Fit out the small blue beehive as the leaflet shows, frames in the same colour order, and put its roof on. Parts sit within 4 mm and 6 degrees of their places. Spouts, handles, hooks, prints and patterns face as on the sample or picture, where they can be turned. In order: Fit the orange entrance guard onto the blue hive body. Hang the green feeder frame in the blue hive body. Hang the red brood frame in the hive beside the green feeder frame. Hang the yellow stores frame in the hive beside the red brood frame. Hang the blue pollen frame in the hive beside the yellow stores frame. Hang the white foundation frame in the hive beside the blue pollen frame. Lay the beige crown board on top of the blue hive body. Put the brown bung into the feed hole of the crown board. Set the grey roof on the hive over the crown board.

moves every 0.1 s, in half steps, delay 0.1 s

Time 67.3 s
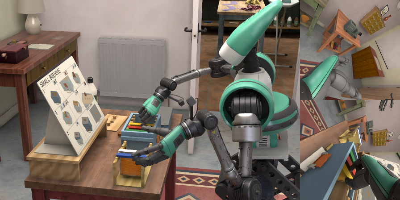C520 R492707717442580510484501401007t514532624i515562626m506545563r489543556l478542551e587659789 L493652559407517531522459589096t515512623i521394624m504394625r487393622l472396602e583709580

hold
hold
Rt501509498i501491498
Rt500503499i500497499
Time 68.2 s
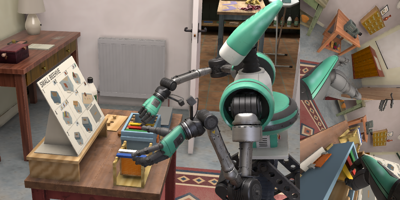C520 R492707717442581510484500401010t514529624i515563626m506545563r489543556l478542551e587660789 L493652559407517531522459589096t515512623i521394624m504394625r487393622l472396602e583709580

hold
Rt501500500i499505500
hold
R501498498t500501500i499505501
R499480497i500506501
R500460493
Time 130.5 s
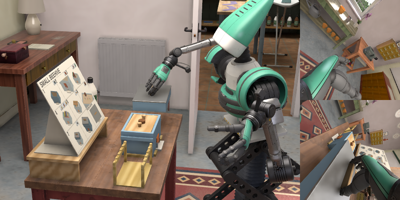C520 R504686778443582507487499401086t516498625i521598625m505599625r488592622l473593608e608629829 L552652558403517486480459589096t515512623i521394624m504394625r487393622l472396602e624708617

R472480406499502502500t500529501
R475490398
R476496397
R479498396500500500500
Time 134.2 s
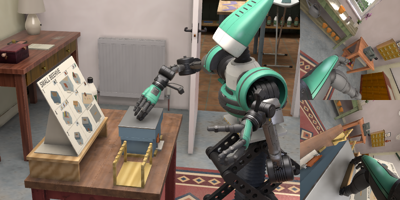C520 R493694718445583507485498401085t517498625i520597625m505598626r488592622l473593608e548666817 L552652558403517486480459589096t515512623i521394624m504394625r487393622l472396602e624708617

Rt498529501i500482502
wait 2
R500502500t499514501i500491501m500494500
Rt500499500i500500499m500499500
Rt501498500i500501500m500501500r500501500l500501500
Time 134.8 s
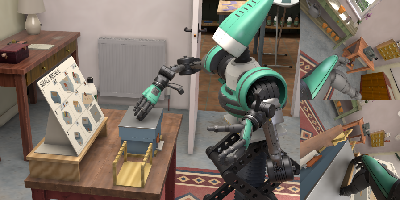C520 R493694718445583506485498401086t516497625i520598625m505598625r488592622l473593608e549666818 L552652558403517486480459589096t515512623i521394624m504394625r487393622l472396602e624708617

Rt501498500i500502500m500502500r500502500l500502499
Rt500499500i500501501m500502500r500503500l500503499
Rt500499500m500503500r500504500l500503499
Rt500492497i501508498m500508499r500513500l500507497
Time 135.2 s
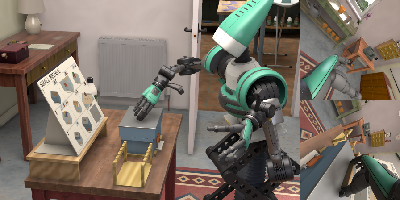C520 R493694718445583507485498401092t516494625i520601625m505601625r488594622l473594607e548666817 L552652558403517486480459589096t515512623i521394624m504394625r487393622l472396602e624708617

Rt499485493i501515494m500512496r500518496l500512493
Rt499486493i501514493r500515496
Rt499493496i501506496r500508496l500508495
Rt500499500i500500499l499506496
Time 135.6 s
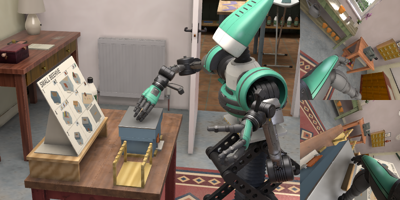C520 R493694718445583507486498401096t515480618i521614620m505612622r488612619l473604602e548666817 L552652558403517486480459589096t515512623i521394624m504394625r487393622l472396602e624708617

Rt500501501
Ri500499501
hold
R500488500
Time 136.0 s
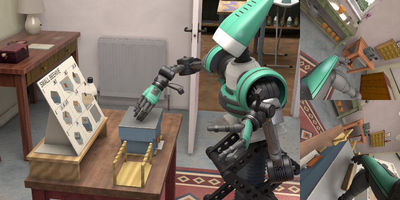C520 R493694718445583507485498401096t515480619i521613620m505613622r488614617l473606601e548666817 L552652558403517486480459589096t515512623i521394624m504394625r487393622l472396602e624708617

R502468501
R503450499
R506438499
R514428497
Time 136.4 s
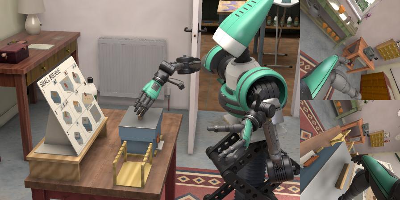C520 R493687718445583507486498401096t515481619i521613620m505613622r488614617l473606601e547665817 L552652558403517486480459589096t515512623i521394624m504394625r487393622l472396602e624708617

R523422494
R534422491
R543424492
R542436494
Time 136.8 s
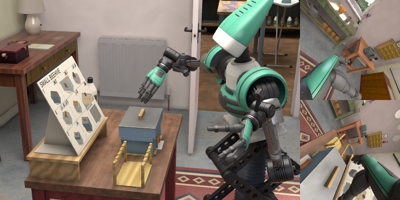C520 R499670717445583507486499401096t515481619i521613620m505613622r488614617l473606601e542662814 L552652558403517486480459589096t515512623i521394624m504394625r487393622l472396602e624708617

R534454496
R520474499
R507490500
hold
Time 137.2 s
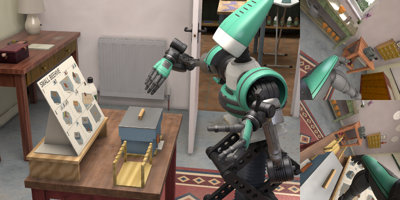C520 R505662716444583507486499401096t515481619i521613620m505613622r488614617l473606601e538659812 L552652558403517486480459589096t515512623i521394624m504394625r487393622l472396602e624708617

R500500500
hold
hold
hold
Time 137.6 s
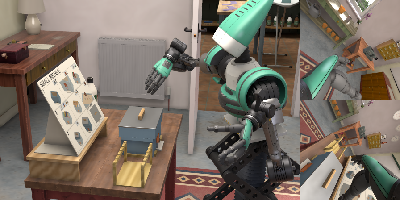C520 R505662716445583507486499401096t515481619i521613620m505613622r488614617l473606601e538659811 L552652558403517486480459589096t515512623i521394624m504394625r487393622l472396602e624708617

hold
hold
hold
hold
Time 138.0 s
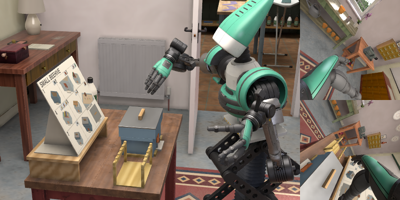C520 R505662716445583507486499401096t515481619i521613620m505613622r488614617l473606601e538659811 L552652558403517486480459589096t515512623i521394624m504394625r487393622l472396602e624708617

done
